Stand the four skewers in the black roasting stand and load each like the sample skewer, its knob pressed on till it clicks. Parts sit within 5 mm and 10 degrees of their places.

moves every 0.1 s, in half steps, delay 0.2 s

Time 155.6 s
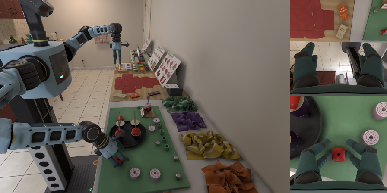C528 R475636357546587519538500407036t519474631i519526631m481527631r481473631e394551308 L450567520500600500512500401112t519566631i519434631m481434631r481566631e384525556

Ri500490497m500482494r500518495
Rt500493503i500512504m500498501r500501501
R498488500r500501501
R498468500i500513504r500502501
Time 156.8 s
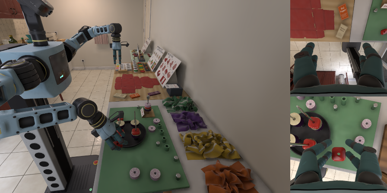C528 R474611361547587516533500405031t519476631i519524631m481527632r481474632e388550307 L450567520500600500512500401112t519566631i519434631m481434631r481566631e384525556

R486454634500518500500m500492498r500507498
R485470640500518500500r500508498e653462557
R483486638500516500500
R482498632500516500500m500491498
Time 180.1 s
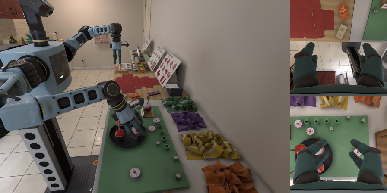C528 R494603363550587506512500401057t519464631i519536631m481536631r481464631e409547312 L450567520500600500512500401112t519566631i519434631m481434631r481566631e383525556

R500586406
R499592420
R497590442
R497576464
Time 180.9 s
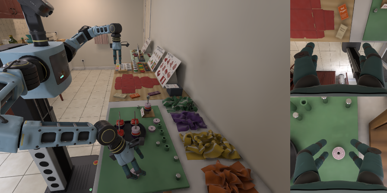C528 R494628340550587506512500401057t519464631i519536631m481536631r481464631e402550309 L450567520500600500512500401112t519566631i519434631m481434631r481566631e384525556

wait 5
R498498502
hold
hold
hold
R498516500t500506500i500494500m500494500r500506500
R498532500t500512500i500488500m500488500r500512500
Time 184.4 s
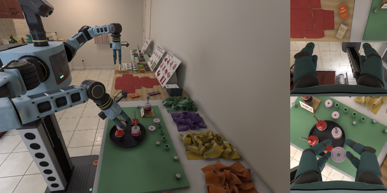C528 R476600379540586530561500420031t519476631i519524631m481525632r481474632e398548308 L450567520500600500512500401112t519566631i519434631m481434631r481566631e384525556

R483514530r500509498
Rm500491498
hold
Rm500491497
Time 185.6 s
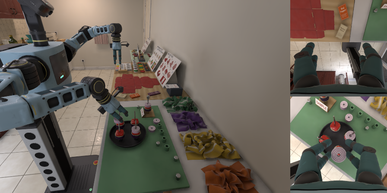C528 R471601388536587535570500428031t519476631i519524631m481525631r481475631e403548309 L450567520500600500512500401112t519566631i519434631m481434631r481566631e384525556

R498542500r500512497
R498550500m500488497
R498554500
R496554500
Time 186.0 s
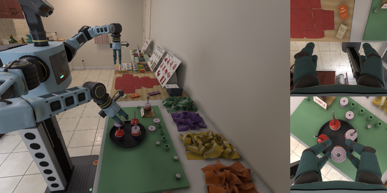C528 R471607388536587535570500428031t519476631i519524631m481525631r481475631e404549310 L450567520500600500512500401112t519566631i519434631m481434631r481566631e384525556

R496554498r500513497
R498544498m500487497
R498532500
hold
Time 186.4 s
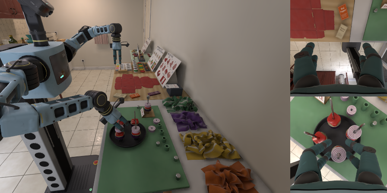C528 R471616388536587535570500428031t519476631i519524631m481525631r481475631e406550310 L450567520500600500512500401112t519566631i519434631m481434631r481566631e384525556

R498506500r500514496
hold
Rm500486497
hold
Rr500514496
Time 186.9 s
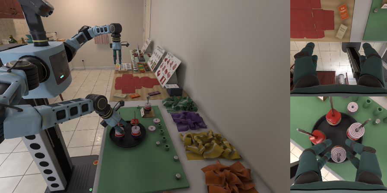C528 R471619388536587535570500428031t519476631i519524631m481525631r481475631e407551311 L450567520500600500512500401112t519566631i519434631m481434631r481566631e384525556

Rt500488500i500512500m500499498r500502498
Rt500487500i500513500m500501498r500499498
Rt500490500m500503499r500497499
Rm500504500r500495500
Rm500506500r500494500
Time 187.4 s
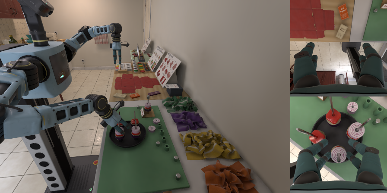C528 R471620388536587535570500428051t519466631i519533631m481527630r481474630e407551311 L450567520500600500512500401112t519566631i519434631m481434631r481566631e384525556

Rm500508501r500493501
R498488500r500494501
R498472500r500495501
R502444504500498500500m500502500
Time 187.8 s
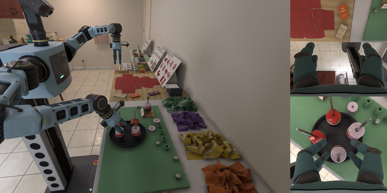C528 R471619388536587535570500428056t519464631i519536631m481533631r481467630e407551311 L450567520500600500512500401112t519566631i519434631m481434631r481566631e384525556

R510416510500496500500
R526404524500490500500m500501500e530478509 Le500500500
R549408541500484500500
R571426559500480500500
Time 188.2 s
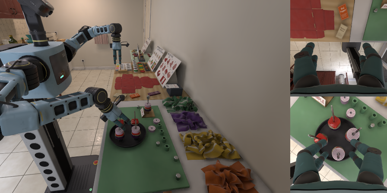C528 R472610389535587535571500429056t519464631i519536631m481536631r481464631e406550310 L450567520500600500512500401112t519566631i519434631m481434631r481566631e384525556

R587450570500476500500
R595472578500474500500
R598492580500474498500
R598510580500474498500
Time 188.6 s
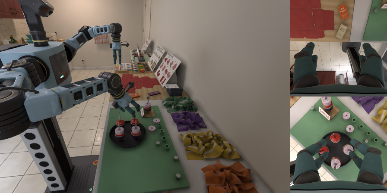C528 R485598399530587539578500438056t519464631i519536631m481536631r481464631e418546316 L450567520500600500512500401112t519566631i519434631m481434631r481566631e384525556

R596526580502476498500
R593540578502476498500
R591554574502476498500
R585568568500474496500
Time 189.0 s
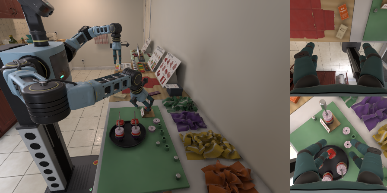C528 R501600412523587543587501451056t519464631i519536631m481536631r481464631e435547330 L450567520500600500512500401112t519566631i519434631m481434631r481566631e383525556

R577580563500474496500
R565592553500478496500
R551604541500482496500
R535600527500488496500
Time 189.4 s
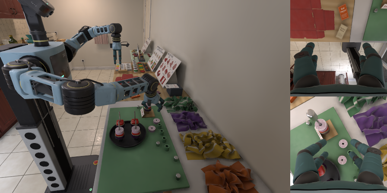C528 R516611424516587546594501465056t519464631i519536631m481536631r481464631e447553347 L450567520500600500512500401112t519566631i519434631m481434631r481566631e383525556

R518586514500492498500
R506562502500496498500
R500536496
hold
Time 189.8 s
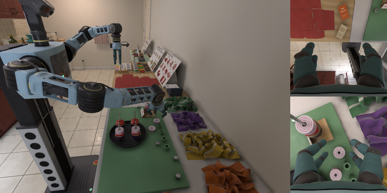C528 R522626429513587548596501472056t519464631i519536631m481536631r481464631e450562363 L450567520500600500512500401112t519566631i519434631m481434631r481566631e383525556

hold
hold
hold
hold
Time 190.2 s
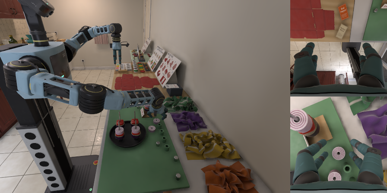C528 R522630429513587548596500473056t519464631i519536631m481536631r481464631e450564364 L450567520500600500512500401112t519566631i519434631m481434631r481566631e383525556

hold
hold
R496498496
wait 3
R498516498t500506500i500494500m500494500r500506500
R498530500t500512500i500488500m500488500r500512500
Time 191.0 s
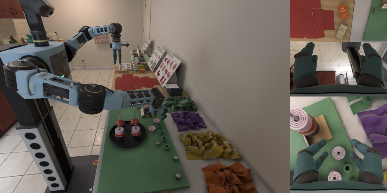C528 R522630429513587548596500473056t519464631i519536631m481536631r481464631e450564364 L450567520500600500512500401112t519566631i519434631m481434631r481566631e383525556

R496534500502500498500r500512500
R496528500t500504499i500494499m500494499r500506499
Rt500503500i500496500m500496500r500504500
R498508498t500504499i500494498m500493498r500507498
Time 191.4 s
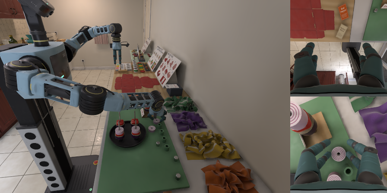C528 R522634429514587548596500473036t519474631i519527631m481527631r481473631e450566365 L450567520500600500512500401112t519566631i519434631m481434631r481566631e383525556

Rt500509498i500487497m500485496r500515496
Rt500512496i500482494m500479493r500520493
Rt500497501i500503501m500498500r500502500
Ri500509503
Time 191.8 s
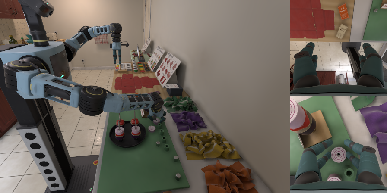C528 R522635429514586548596500473021t519481630i519518629m481526631r481475631e449567366 L450567520500600500512500401112t519566631i519434631m481434631r481566631e383525556

R496490498m500498501
R496474498500502502500m500496501r500504501
R492448494500506502500m500495500r500504500
R482418490500510502500r500505500e501450450
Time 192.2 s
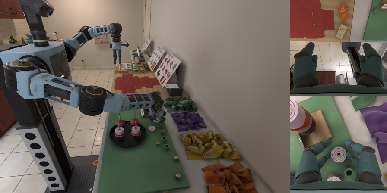C528 R522635429514586548596500473030t519476631i519522631m481527632r481474631e449567366 L450567520500600500512500401112t519566631i519434631m481434631r481566631e383525556

R464402481500516500500m500495499r500505499
R445396471500522500500r500506499
R427402461500526500500m500494498
R417408456500526502500r500506498
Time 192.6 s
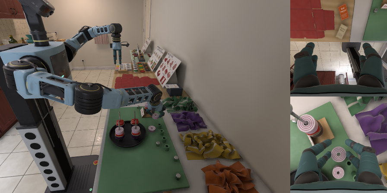C528 R519622427517587547594500466031t519476631i519523631m481526632r481474632e449560358 L450568520500600500512500401112t519566631i519434631m481434631r481566631e383525556

R409418454500526502500m500493498r500507498
R403426452500528502500
R403438452502528502500m500493498
R409450454502526502500r500508498
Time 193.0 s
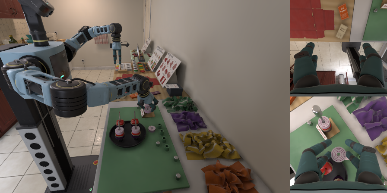C528 R506607420525587543588499452031t519476631i519523631m481526632r481474632e443550340 L450567520500600500512500401112t519566631i519434631m481434631r481566631e383525556

R425470461500520502500m500492498
R448490475500514502500r500509498
R470502487
R486506494m500491498
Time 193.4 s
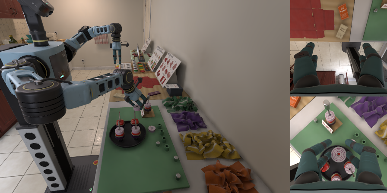C528 R492599413531586540580499440031t519476631i519523631m481526631r481474632e434546328 L450567520500600500512500401112t519566631i519434631m481434631r481566631e383525556

Rr500510497
hold
Rm500490498
Rr500510497
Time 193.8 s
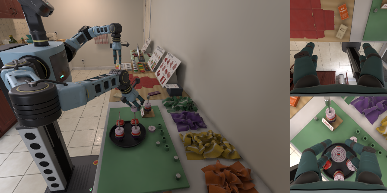C528 R489600412531586540578500438031t519476631i519523631m481526631r481475631e431546326 L450567520500600500512500401112t519566631i519434631m481434631r481566631e384525556

R498500498m500490497
R498504498m500489497r500511497
R498510496498500502500
R498516498m500489497
R498522498m500488497r500512497
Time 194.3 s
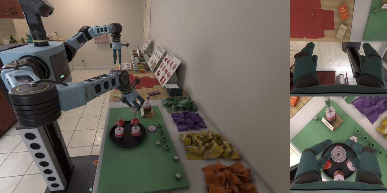C528 R489601412531587539578500438031t519476631i519523631m481526631r481475631e431546325 L450567520500600500512500401112t519566631i519434631m481434631r481566631e383525556

R498532500
R496542498
R496550500m500487497
R498552498r500513497e506510506
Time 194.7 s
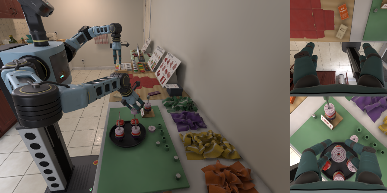C528 R489605412530587539578500438031t519476631i519523631m481525631r481475631e432547326 L450567520500600500512500401112t519566631i519434631m481434631r481566631e383525556

R498554498
R498550498
R496542498m500486497r500514497
R496530500
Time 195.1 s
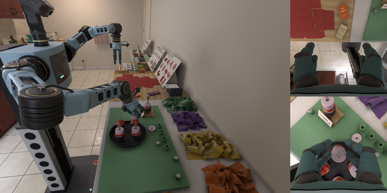C528 R489614411530587539578500438031t519476631i519523631m481525631r481475631e433549327 L450567520500600500512500401112t519566631i519434631m481434631r481566631e383525556

Rm500486496
R498506500
Rr500515496
Rm500485496
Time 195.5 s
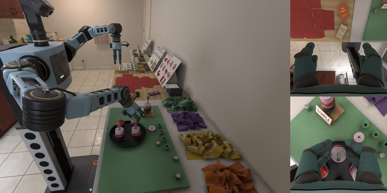C528 R489619412530587539578500438031t519476631i519523631m481525631r481475632e433551327 L450567520500600500512500401112t519566631i519434631m481434631r481566631e383525556

hold
Rr500516496
Rr500516495
Rt500494500i500507500m500491497r500510496
R498500498502502498500t500488500i500513500m500499498r500502498
Rt500489500m500501498r500500498
Rm500503499r500498499
Rm500504499r500497499
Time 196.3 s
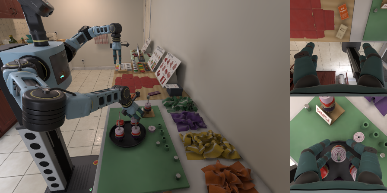C528 R489619412531587539578500438042t519470631i519529631m481526631r481474631e433551327 L450567520500600500512500401112t519566631i519434631m481434631r481566631e383525556

Rm500505500r500495500
R498496500m500507501r500493501
R498480500m500506501r500493501
R498458500m500505501
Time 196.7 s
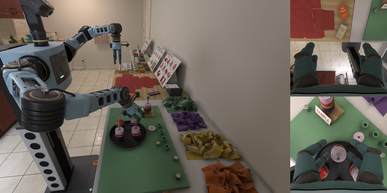C528 R489619411531587539578500437056t519464631i519536631m481530630r481471630e433551327 L450567520500600500512500401112t519566631i519434631m481434631r481566631e383525556

R504426498502506498500r500497501
R512404498502512498500
R530408495504518496500r500499500
R550430495504524496500
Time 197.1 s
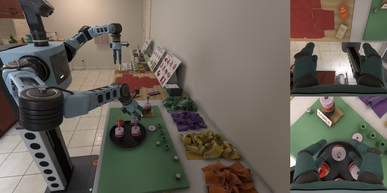C528 R489613412532586539577500437056t519464631i519536631m481536631r481465631e432550326 L450567520500600500512500401112t519566631i519434631m481434631r481566631e383525556

R572476493504528496500
R586522492504530496500e533506533
R588564492504530494500e535522541
R580592493504528494500e535532543
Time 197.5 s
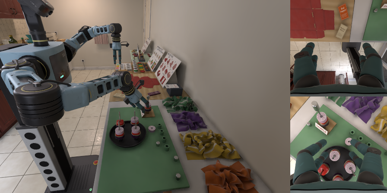C528 R497601411538585536569500428056t519464631i519536631m481536631r481464631e433546327 L450567520500600500512500401112t519566631i519434631m481434631r481566631e383525556

R562608493504528492500
R546612493504526492500
R526598496502518494500
R512576498502512496500
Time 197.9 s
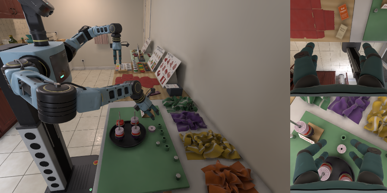C528 R511614409546583531556501417056t519464631i519536631m481536631r481464631e439551334 L450568520500600500512500401112t519566631i519434631m481434631r481566631e383525556

R502546498
R498524498
hold
hold
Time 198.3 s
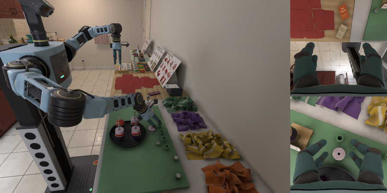C528 R515628409550582528548500413056t519464631i519536631m481536631r481464631e441557338 L450567520500600500512500401112t519566631i519434631m481434631r481566631e383525556

hold
hold
R498516500t500512500i500488500m500488500r500512500
R498532500498498500500
R498536500t500502500i500498500m500498500r500502500
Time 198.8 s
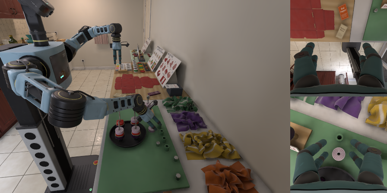C528 R515629409550582528548500412056t519464631i519536631m481536631r481464631e441558338 L450567520500600500512500401112t519566631i519434631m481434631r481566631e383525556

R496530500t500505499i500492499m500492499r500508499
R496518498t500503500i500496500m500496500r500504500
Rt500506499i500491498m500492498r500508498
Rt500508498i500487496m500486496r500514496
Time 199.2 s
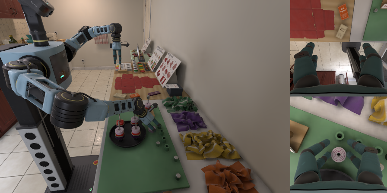C528 R515634409550582528549500413040t519472631i519528631m481528631r481472631e441560340 L450567520500600500512500401112t519566631i519434631m481434631r481566631e383525556

Rt500510496i500484494m500481494r500518494
Rt500498501i500504501m500498500r500502500
Rr500502501
R498490498i500511504
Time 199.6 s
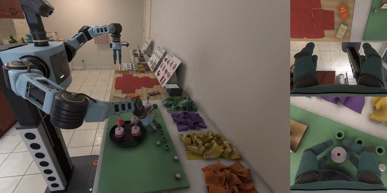C528 R515635409550582528549499413016t519482629i519514628m481525631r481475630e441560340 L450567520500600500512500401112t519566631i519434631m481434631r481566631e383525556

R498470500502500500500m500496501
R500440500m500496500r500504500
R498408500502496500500m500495500
R490384498502490500500m500495499r500505499e492448476
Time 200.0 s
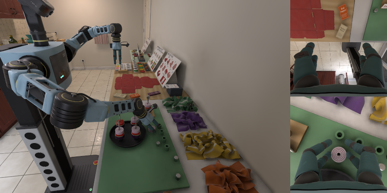C528 R515634409550582528549500413030t519477631i519523631m481526631r481474632e441560339 L450567520500600500512500401112t519566631i519434631m481434631r481566631e383525556

R476372498500480500500
R454376499500474500500m500494499r500506499
R428388499500468500500
R406408500500466500500m500494498r500506498
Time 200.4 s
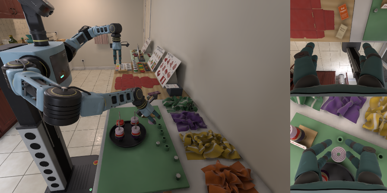C528 R514617409549582531553500415031t519477631i519523631m481526632r481474632e439552335 L450567520500600500512500401112t519566631i519434631m481434631r481566631e383525556

R386428498500464500500m500493498r500507498
R372450498500464502500
R364468499500464502500r500507498
R366486498500464502500m500493498
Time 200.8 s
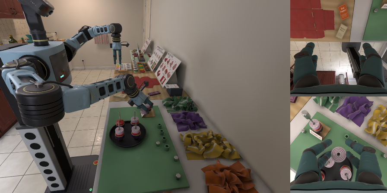C528 R500601409543581539567500426031t519477631i519524631m481526632r481474632e432547326 L450567520500600500512500401112t519566631i519434631m481434631r481566631e383525556

R372500500500466502500m500492498r500508498
R392512500500472502500
R424522499500480502500
R456522501m500491498r500509498
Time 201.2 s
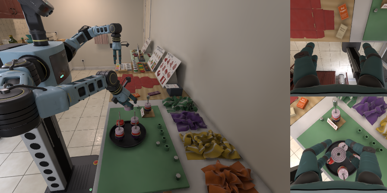C528 R478597409535581547581499441031t519477631i519524631m481525631r481474631e421546317 L450567520500600500512500401112t519566631i519434631m481434631r481566631e383525556

R480514500
R490506500
Rm500490497r500510497
hold
